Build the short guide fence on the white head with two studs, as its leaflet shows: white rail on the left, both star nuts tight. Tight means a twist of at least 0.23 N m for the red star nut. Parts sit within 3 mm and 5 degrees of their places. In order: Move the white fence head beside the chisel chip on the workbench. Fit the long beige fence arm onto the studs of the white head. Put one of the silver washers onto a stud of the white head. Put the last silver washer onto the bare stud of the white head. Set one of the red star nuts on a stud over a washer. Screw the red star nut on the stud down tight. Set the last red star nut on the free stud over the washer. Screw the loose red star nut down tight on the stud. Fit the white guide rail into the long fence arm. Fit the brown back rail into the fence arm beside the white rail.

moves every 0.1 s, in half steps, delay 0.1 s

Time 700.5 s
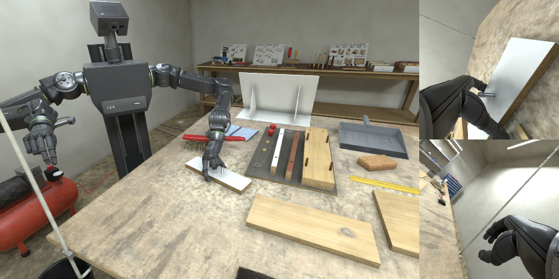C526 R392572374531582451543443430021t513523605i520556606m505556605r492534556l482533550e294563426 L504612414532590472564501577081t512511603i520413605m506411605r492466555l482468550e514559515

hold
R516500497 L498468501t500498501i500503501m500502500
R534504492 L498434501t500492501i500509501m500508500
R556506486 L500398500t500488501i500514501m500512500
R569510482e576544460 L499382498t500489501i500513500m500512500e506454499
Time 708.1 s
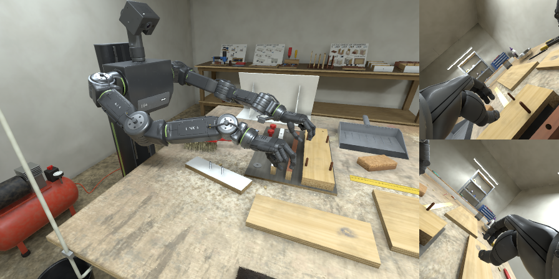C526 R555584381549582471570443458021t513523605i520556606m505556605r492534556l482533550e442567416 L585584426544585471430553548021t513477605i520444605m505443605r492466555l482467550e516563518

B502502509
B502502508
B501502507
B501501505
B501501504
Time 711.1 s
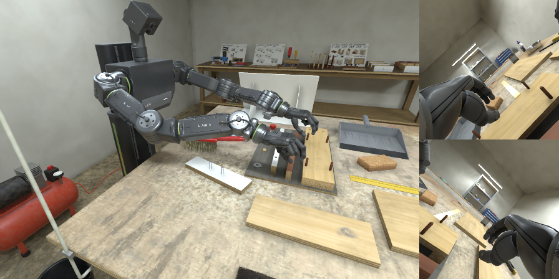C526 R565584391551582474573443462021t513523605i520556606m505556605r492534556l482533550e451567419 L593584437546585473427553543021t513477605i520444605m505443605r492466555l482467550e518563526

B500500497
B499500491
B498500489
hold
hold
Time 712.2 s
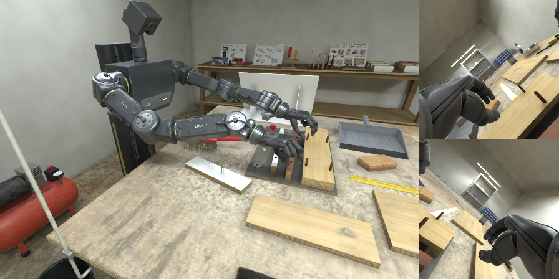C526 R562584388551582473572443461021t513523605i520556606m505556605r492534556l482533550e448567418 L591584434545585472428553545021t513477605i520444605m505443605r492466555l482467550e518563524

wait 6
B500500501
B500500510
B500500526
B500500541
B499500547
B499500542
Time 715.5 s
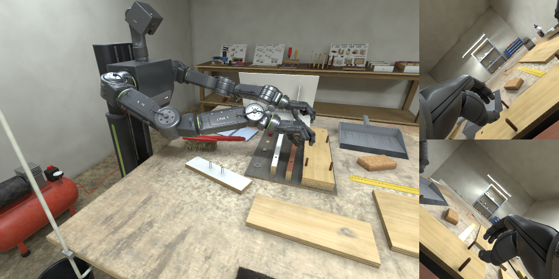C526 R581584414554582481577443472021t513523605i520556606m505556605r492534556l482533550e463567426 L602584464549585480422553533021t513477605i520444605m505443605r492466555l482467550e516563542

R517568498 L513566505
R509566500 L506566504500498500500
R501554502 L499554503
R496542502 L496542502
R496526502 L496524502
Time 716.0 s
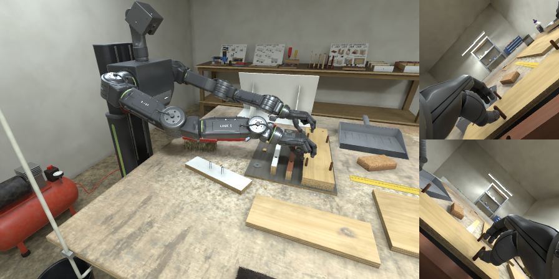C526 R584596413554582481577443472021t513523605i520556606m505556605r492534556l482533550e467569433 L604596464549585481421553532021t513477605i520444605m505443605r492466555l482467550e514567537

hold
hold
hold
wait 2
Rt500503500i500496500m500497500 L496498502t500497500i500503500m500502500
Rt500505500i500494500m500495500 Lt500495500i500505500m500504500
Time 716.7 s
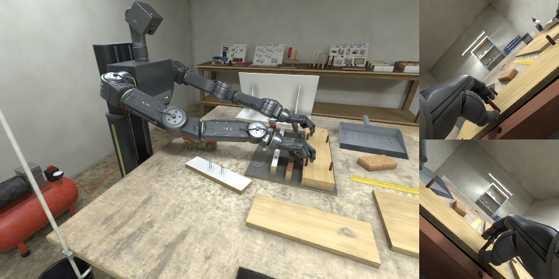C526 R584600413554582481577443472021t513523605i520556606m505556605r492534556l482533550e467570434 L604600464549585481421553532021t513477605i520444605m505443605r492466555l482467550e513568536

Rt500505500i500494500m500495500 Lt500495500i500505500m500504500
Rt500505500i500494500m500495500 Lt500495500i500505500m500504500
Rt500505500i500494500m500495500 Lt500495500i500505500m500504500
Rt500505500i500493500m500495500 Lt500495500i500506500m500504500
Rt499500500 Lt500495500i500503500m500504500
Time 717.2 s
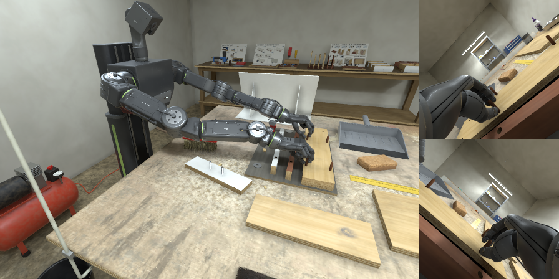C526 R584600413554582481577443472007t513529605i520547606m505549606r492534556l482533550e467570434 L604600464549585481421553532008t513470605i520451606m505449605r492466555l482467550e513568536

Rt500505498i499497498m500498498r500500499 Lt500495500i500500499m500504500
Rt500510496i499497498m500496497r500500497l500500498 Lt500500499m500505500
Lm500505500
Rm500494497r500500497l501500498 Lt500497499i500501500m500502499
Rt500507498l501501498 Lt500492498i499503499m500502498r500500499l500500499
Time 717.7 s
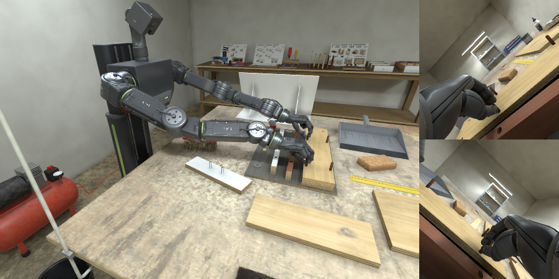C526 R584600413554582481577443472001t513532604i519542605m505548605r492534553l482533549e467570435 L604600464549585481421553532003t513468604i520451605m505454606r492466555l482467550e513568536

Rr500500498 Lt500490498i499504499m500502498r500500497l500500498
Rr500500498l500500498 Lt500492498l501500498
Lr500500498l501500498
Rr500500498l500500498 Lr500500498l501500498
Lr500500498l500500498
Lt501493498r500500498l500500498
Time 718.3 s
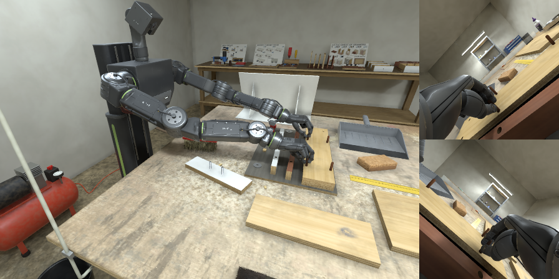C526 R584600413554582481577443472000t513532604i519542605m506548605r492534550l482534545e467570434 L604600464549585481421553532000t513465604i520452605m505455605r492466552l482467547e513568536

Rr500501498l500501498 Lr500499498
Ll500499499
Ll500499499
R493496504 L495496503t500493497r500499499l500499499
Rm499493497r499501500l500501500
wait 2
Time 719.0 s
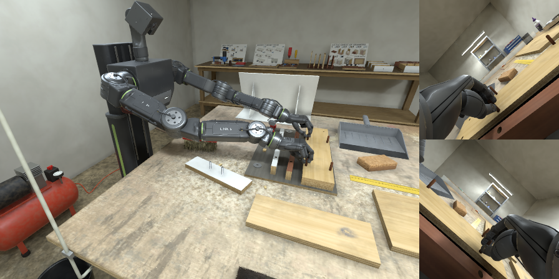C526 R584600413554582481577443472000t513532604i519542605m505548605r492535547l482535543e467570434 L604600464549585481421553532000t513464604i520451606m505455605r492465549l482466544e513568536

R496496500
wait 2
R495490503 L496490502
R495484503 L496484502
R495480503i500499500r500501499 L496480502
R496478500 L496480502t501496499
R496480500 L495480503
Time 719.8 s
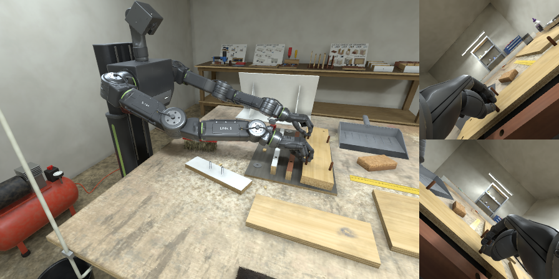C526 R584598413554582481577443472000t513532604i520542605m505548606r491536547l482535543e467570433 L604598464549585481421553532000t513463603i520452605m505455605r492464549l482466544e513567537

R496480502t500506498i499498499m500496498 L495480503
R495484503r500500501l500499501 L495484503
Lt500496499i499503499
hold
Li499503499
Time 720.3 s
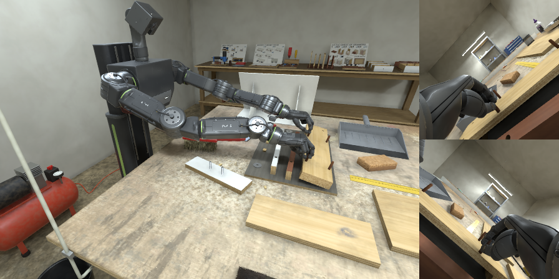C526 R584595413554582481577443472000t514533604i520543605m505548606r491536548l481535544e466569432 L604595464549585481421553532000t513462603i520453605m505455605r492464549l482466544e514567538

Lm500502499
Rr500499501
Lt500496498
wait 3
R496494500503498501500 L495488498504500500500
R492492497508498503500 L491478495510500502500
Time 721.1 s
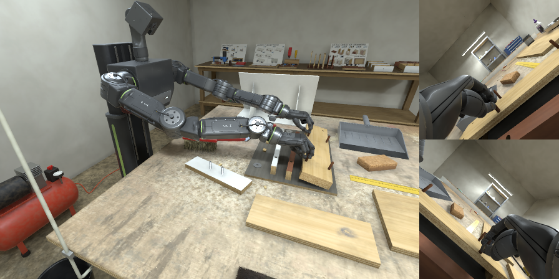C526 R584595413554582481577443472000t514533604i519543605m505548606r491535549l481535544e466569432 L604595464549585481421553532000t513461603i520453605m504455605r492464549l482466544e514567538

R489492492513496503500 L485470492513498505500
R488492488515496504500 L482470491514496506500t500495499i499504499m500503499
R488492488513494505500 L480472492514494506500r499500499l500500499
R487492491512494505500 L479476494512494505500t500495498
L483484497t501494498r500499499l500499499
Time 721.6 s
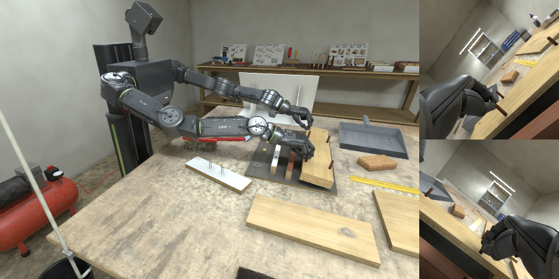C526 R582594412552585491580448470000t513534604i519542605m505548606r491535549l481535544e466568429 L601590463547588490419547534000t513461604i520454605m505456605r491465548l482466544e514563535

R493494499 Lr500499499
hold
Lt500499499i500502499m500501499
Lr500501502l501501501
R495498503 L496498502502502499500t500499500m500501500l501501502
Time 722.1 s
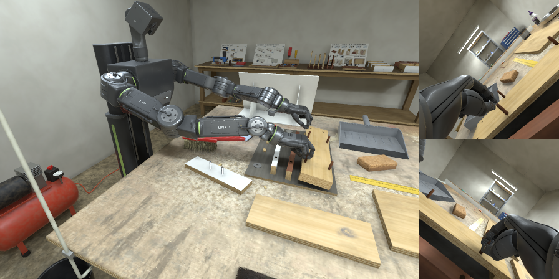C526 R582594411551586493581449470000t513534604i519542605m505548606r491535549l481535544e465567428 L600589462546589492418546534000t513461603i520454605m505456605r491464547l482465543e514562535

R494504505498500496500 L496498502507508496500t500504500i500498500m501497500r500502502l501501503
R490510507496502493500 L497500504513516494500t500512501i501492501m501491501r500502503
R489512510497502488500 L497502504520524490500t500517501i501489501m500487501r500502504l501502503
R487514511497502488500 L497504504523530489500i500491500r500500505l501502503
R489514510497502488500 L499502503525532488500m500495500l500501502
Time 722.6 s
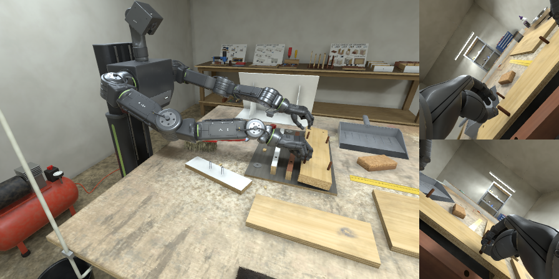C526 R581596412555583491578446470000t513534604i519542605m505548606r491535549l481535544e464570428 L600589462549587495424545546017t513475605i521445606m505445606r492467552l483467547e514562536

R489514510497502488500 L499502503527532487500i499498500r500500502l500500501
R490516512497502488500 L499502503527532487500r500500501l500500501
R489514510495502489500 L498504505527532487500
R493508508 L498504505527534487500
L497502504527534487500
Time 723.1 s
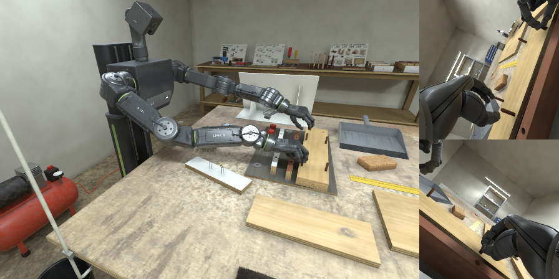C526 R579600413561579488573439470000t513534604i519542605m505548606r491535549l481535544e460577428 L601590463557583500442540571024t513479605i520442606m505442605r492466555l482468549e516561539

L497502504525532488500
L498502505525532488500
L497504504525532488500
L497504504525532488500
L497502504522526489500
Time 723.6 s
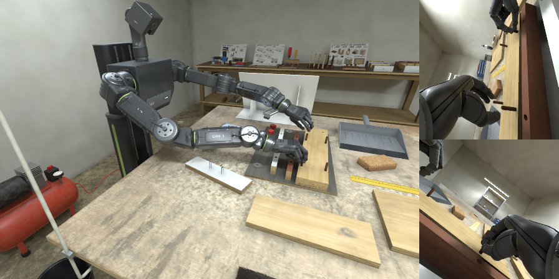C526 R579600414561578488573438471000t513534603i519542605m505548606r491535549l481535544e460578429 L601591463564577501465528589024t513479605i520442606m505442605r492466555l482468550e517559541

L497500504516520492500
hold
hold
hold
hold
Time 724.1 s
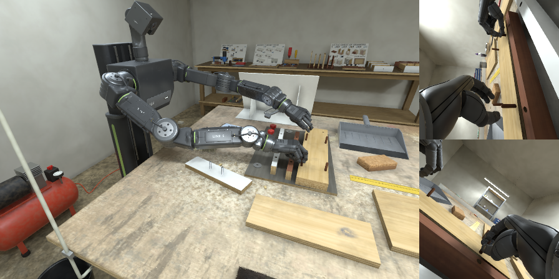C526 R579600414561578488573438471000t513534603i519542605m505548606r491535549l481535544e460578429 L601591463568574500477521595024t513479605i520442606m505442605r492466555l482468550e517557541

hold
hold
L496500502
L495502503
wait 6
R495492503t500503499i500500499m500497498r500500501l501500501
R493484504t500497500i501506500m500502499r500499503l501499503
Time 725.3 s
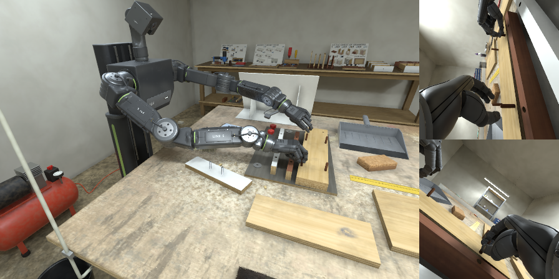C526 R579600414561578488573438471000t513534603i519542605m505548606r491535549l481535544e460578429 L601592463568574500477521595024t513479605i520442606m505442605r492466555l482468550e517557541

R492478502t499489501i502513501m500508500l500500503
R492474502t499487501i500514501m500509500l500500503
R493478504493496504500t499490501i499511501m500508500r500500502l500500502
R495482504486492507500t500495500i499505500m500504500
R497486504475486512500m500501500r500500502l500500501
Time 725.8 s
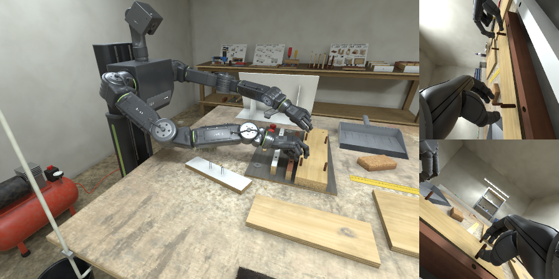C526 R578596414561578487573438472022t512522604i520557605m505557605r492534552l482534548e459578427 L601592464568574500477522595024t513479605i520442606m505442605r492466555l482468550e517557541

R499488503469482515500r500500502
R502488504466480517500
R501490502464480518500r500500502
R501492502462480518500
R499494503462480518500
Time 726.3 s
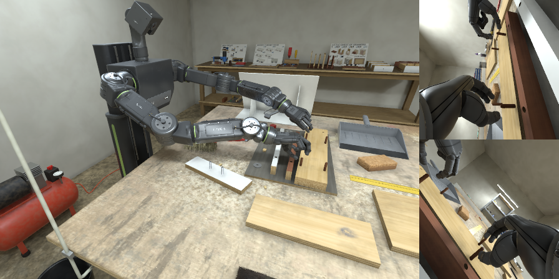C526 R579594414555580477582443494026t512520604i520559605m505558605r492534555l482534549e460571424 L601592464568574500477521595024t513479605i520442606m505442605r492466555l482468550e517557541

R500492504463478520500
R500492504465480519500e516450501
R499492503464480518500
R499492503464480518500
R499492503462480518500
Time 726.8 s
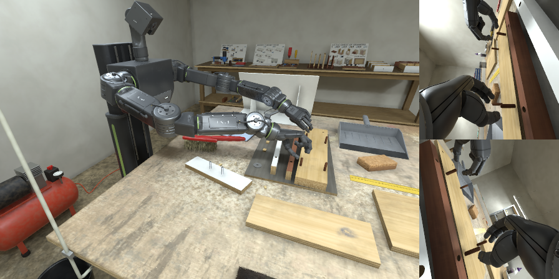C526 R579593414548579462588457521026t512520604i520559605m505558605r492534556l482534549e463562423 L601592464568574500477521595024t513479605i520442606m505442605r492466555l482468550e517558541

R500492504464480518500
R497494504469482515500
R497494504477486511500
hold
hold
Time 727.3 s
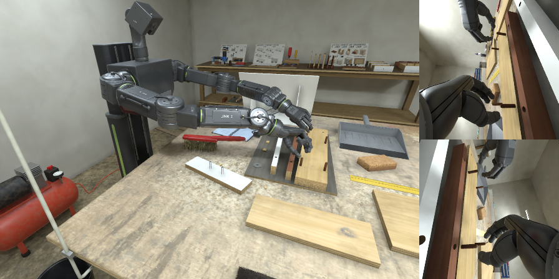C526 R580592413545574450587475542026t512520604i520559605m505558605r492534556l482534549e466556424 L601592464568574500477522595024t513479605i520442606m505442605r492466555l482468550e517557541

hold
hold
hold
hold
R495500503
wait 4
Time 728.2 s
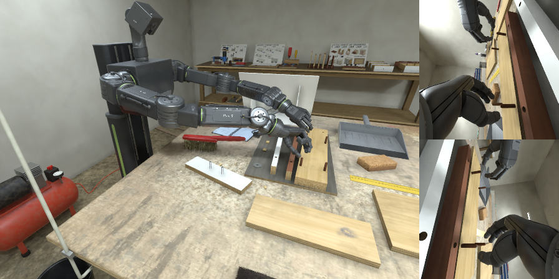C526 R580592414545573449587477543026t512520604i520559605m505558605r492534556l482534549e466556424 L601592464568574500477521595024t513479605i520442606m505442605r492466555l482468550e517557541

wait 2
R494514505498502501500 L501512502499504498500
R492528506498504501500 L504526503500506496500
R492534506 L503534501500506496500
R494532505 L499534503
R495528503 L496528502499502498500
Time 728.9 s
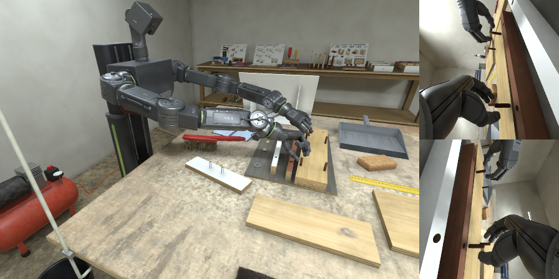C526 R579596414544573447588478542026t512520604i520559605m505558605r492534556l482534549e466558425 L603596463569572498480522595024t513479605i520442606m505442605r492466555l482468550e516559540

R495524503 L495524503
R494518501 L495518503
hold
hold
hold
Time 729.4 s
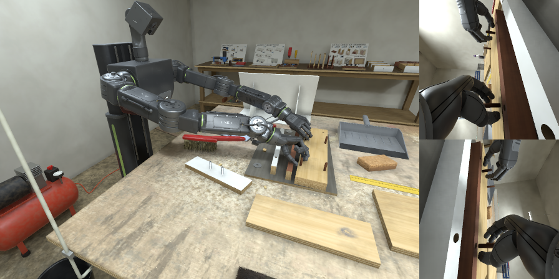C526 R579601414544573447588478542026t512520604i520559605m505558605r492534556l482534549e466560426 L603601463569572497480522595024t513479605i520442606m505442605r492466555l482468550e515562538

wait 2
Rt500502500i500497500m500497500l501499501 Lt500496500i500504500m500503500
Rt500504500i500495500m500495500 Lt500494500i500506500m500506500
Rt500504500i500495500m500495500 Li500506500
Rt500504500i500495500m500495500 Lt500495500i500506500m500506500
Rt500504500i500495500m500495500 Lt499495500i500506500m500506500
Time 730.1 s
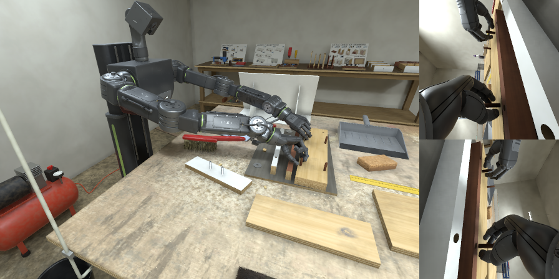C526 R579601414544573447588478542017t513524604i520554605m505553605r492534556l482533550e466560426 L603601463569572497480522595013t513474605i520448606m505448606r492466555l482468550e515562538

Rt500504500i500495500m500495500 Lt499495500i500506500m500506500
Rt500504500i500495500m500495500 Lt500495500i500507500m500506500
Rt500504500i500495500m500499500 Lt500494499i500503499m500501499
Rt500504500i500494500 Lt501496498i499504498m500503498
Rt500504500i500495500 Lt501492497i499505497m499505497r500500498l500499499
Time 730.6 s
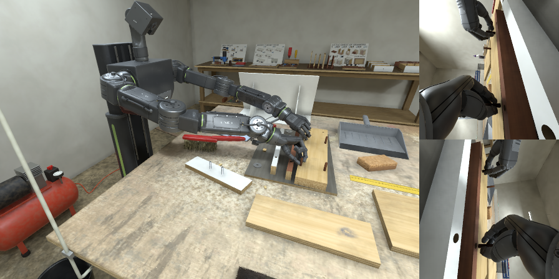C526 R579601414544573447588478542005t513530604i520546606m505549606r492534556l482533550e466560426 L603601463569572497480522595003t512469605i520454606m506453606r492466555l482468550e515562538

Rt500501500m500498499 Lt501490496i498507497m499506497l500500498
Rt500504498i499498498m500496498r500500499 Lr500500497
R496498502t501509497i499496498m500494498r500500497l500500498 Lm500504498l501500498
Ri499497498m500494497 Lr500500498l501499498
Rt501509497 Lr500500498
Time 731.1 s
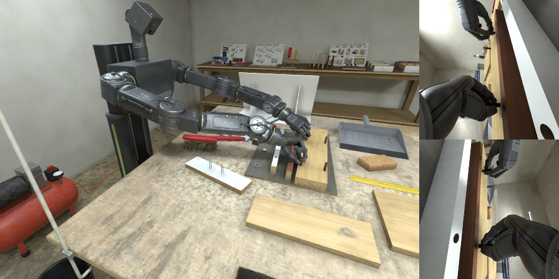C526 R579601414544573447588478542001t513532604i520542605m505548606r492534554l482533549e466560426 L603601463569572497480522595001t512468604i520454606m505455605r492466552l483467547e515562538

Rm500494497r500500498l501500498 Lr500500498l500500498
Rr500500498
Rr500500498l501500498 Lr500500498l500500498
hold
Rr500500498l500500498
Lr500499499l500499499
hold
Rr500501498l500501499
L492494502m500503499r499499499l500499500
hold
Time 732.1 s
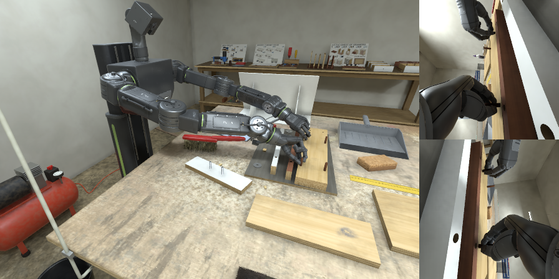C526 R579601414544573447588478542000t513532604i520542605m506548605r492534549l482534544e466560427 L603601463569572497480522595001t512468604i520454606m505455605r492466548l482466543e515562538

hold
Ri500499500r500501499l500501499
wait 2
R494494501503500501500 L493486499504500500500t501494498i499505498m500502499r500499500
R495488498507500501500 L492474497506500499500
R494484496512500501500 L491464495509498500500t501493498
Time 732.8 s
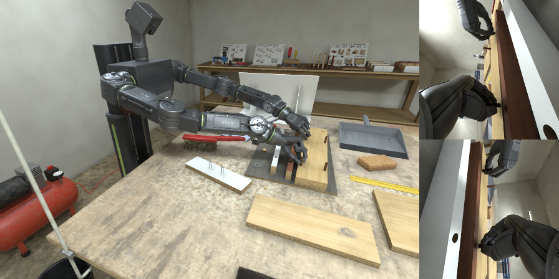C526 R579600414543574448588478542000t513532604i520542605m506548605r492535547l482535543e466560426 L603600463569572498480521596002t512469604i520454605m506455605r491464548l482465543e515561538

R493482495512500501500 L488458495512498501500t501491497i499505498
R492484493512500501500 L485456492512498501500t501490497i499506498m499503498
R491484491512500501500 L485458492512498501500
R493488495 L486472494509498500500i498506498r500500499
R495492498504498500500 L490484498
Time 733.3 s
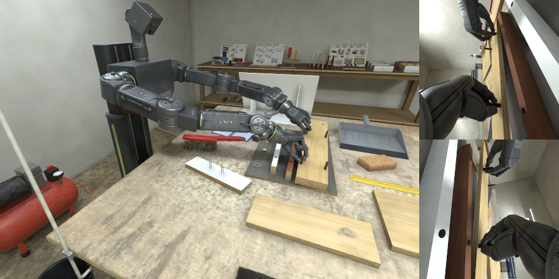C526 R579598413543578454588475540000t513532604i520542605m506548605r492535547l482535543e466558425 L601593462569573504479514597001t512468604i521454605m505455605r491464548l482465543e516556537

hold
R495496503
R495496503500500500500
hold
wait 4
R489492496504500500500 L483484497504496500500e500486496
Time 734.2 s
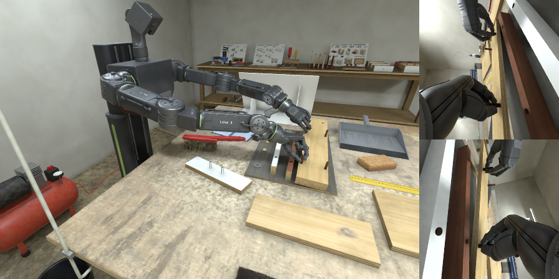C526 R579597412543579456588475540000t513532604i520542605m506548605r492535547l482535543e466558425 L601591461569573506478512597001t512468604i520454606m505455605r491464547l482465543e516555536

R486488489508498503500 L470472493508492503500e503476496
R481484485511496504500t501509497i499500500m499493497r499501499 L454464489511486504500
R478482482511494504500 L444468490509482505500
R477484485507492505500 L437474493505480506500
R474486488505490506500 L430482499504478507500
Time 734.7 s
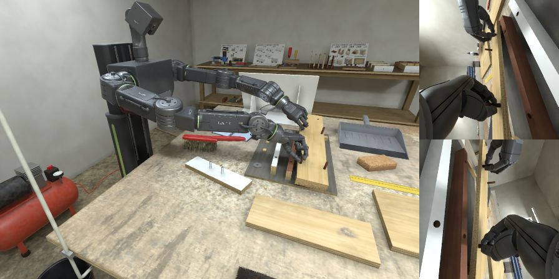C526 R577595409542582461588474540000t513533604i519542605m505549606r491536547l482535543e464557422 L595587460567573515472506596001t512468604i520454606m505455605r491464547l482465543e517551537

R470488493502490508500 L423490502500478509500
R466490494499490507500 L422494505497478508500
R468492498499492507500e484490477 L430500508497480508500
R472494502499494507500t501507498i500497499 L444502508497484508500
R478496504497496508500 L460506509496490506500
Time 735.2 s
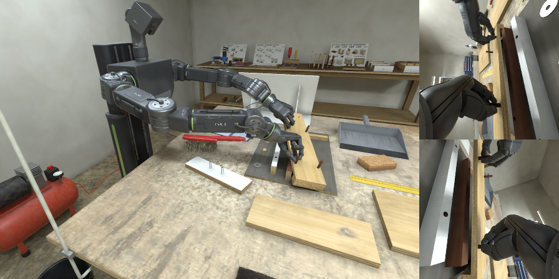C526 R571594407540585465586478546000t513534604i519542605m505549606r491536547l482535543e460556417 L580585460560577524457505590001t512468604i520454606m505455605r491464547l482465543e518551541

R483498506495498507500 L470512510494494505500i498508497
R485504510490500503500i499496498 L478524513491496500500
R485510514487500495500 L482536518488498495500
R485512514486500489500 L484538517488500488500
R486510512485500483500 L484532512488502484500e501528529
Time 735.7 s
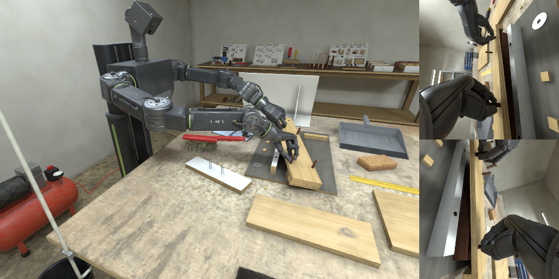C526 R568594408538584461586483548000t514533604i520541604m505549606r491536547l482535543e458554414 L573589462557579523452509588001t512468604i520454606m505454605r491464547l482465543e519554546

R487506509485500483500 L487524509489502483500
R487504506487500482500 L488520508491500482500
R490504507489500487500 L492516506494500487500
R493502504493500490500 L493510504496500491500
R495500504 L495504503
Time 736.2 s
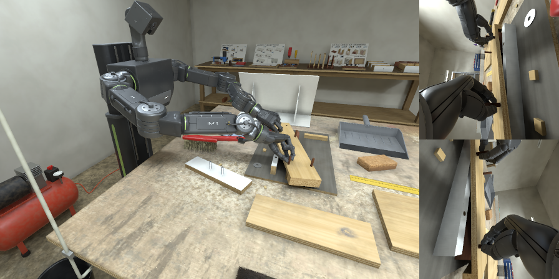C526 R566596410547575453584479550000t514534604i520541604m505549606r491536547l482535543e453558410 L571595464566573517455521587001t513468604i520453606m505454605r491464547l482465543e519559551

hold
hold
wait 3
R498498501 L501498502
L503498501
hold
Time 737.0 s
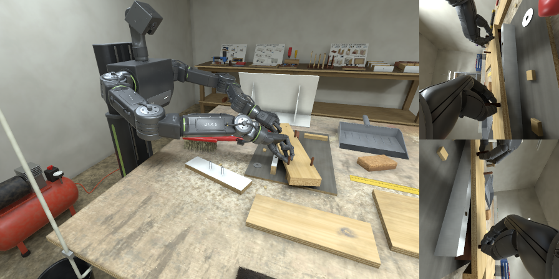C526 R566596410548573452583478550000t514533604i520541604m505549606r491536547l482535543e452559409 L571596464567572516455522587001t512468604i520454606m505455605r491464547l482465543e519560551

R498498501 L501498502
hold
Lt500491497i498509497
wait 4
Rt500507498i499497499m499491496
hold
hold
L499500503t500494498i499506497m500502499
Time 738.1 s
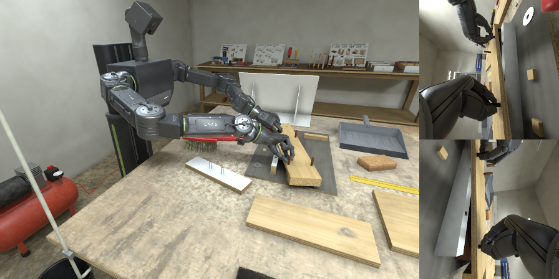C526 R566596410548573452583478550000t513534604i519541605m505549606r491536547l482535543e452559409 L571596464567572516455522587001t512468604i520454606m505455605r491464547l482465543e519560551

Lt500499500i500501500m500501500
Lt500501500i500499500m500499500
Lt500502500i499499500m500498500
Lt500502500i499499500m500497500
Lt500503500i499498500m500497500
Lt500507500i500492499m500493500r500500501l500500501
Lt500509500i500488498m500491500r500501504l500501503
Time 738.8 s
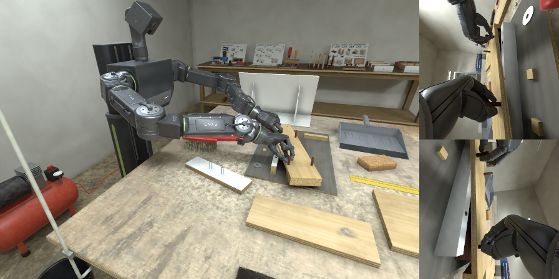C526 R566596410548573452583478550000t513533604i519541605m505548606r491536547l482535543e452559409 L572596464567572516455522587007t512470604i520450607m505451605r491464547l482465543e519560551

Li500492499m500492500r500501503
Rt499507498 Li500497500r500501505l501502504
Li500501500r500501504
Lr500501504l500501503
Li500501500r500500502
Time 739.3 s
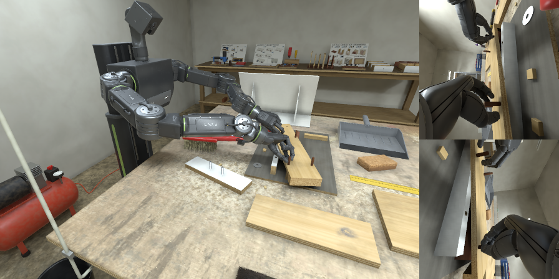C526 R566596410548573452583478550000t513533604i519541604m505548606r491536547l482535543e452559409 L572596464567572516455522587025t512479604i520441605m505442605r492466553l482467548e519560551

L498496501l500500501
L498490501
L498476501
L498464501
L498454501
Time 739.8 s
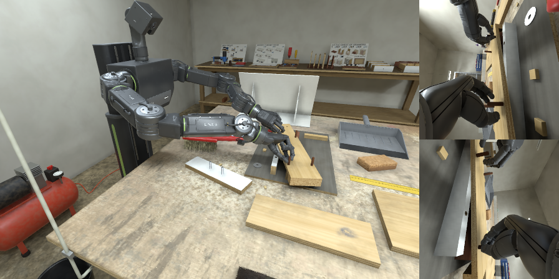C526 R566596410548573452583478550000t513533604i519541604m505548606r491536547l482535543e452559409 L572594464567572516455522587025t512479604i520442605m505442605r492466555l482468549e519560551

L509456500499498503500l500500501
L533466499499494507500
L556478497500490513500
L571488494500488518500
L574492493499486521500
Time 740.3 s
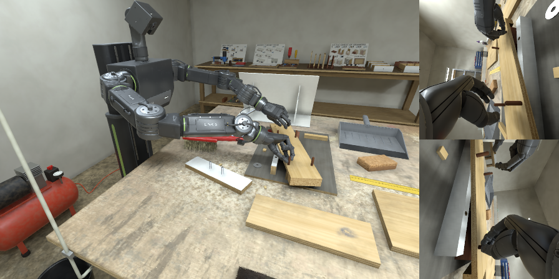C526 R566596410548573452583478550000t513533604i519541604m505548606r491536547l482535543e452559409 L578587463563576519451520585025t512479604i520442605m505442605r492466555l482468550e519556549

L570494492498486519500
L555496495498490514500
L533498499
L513498500499498503500
hold
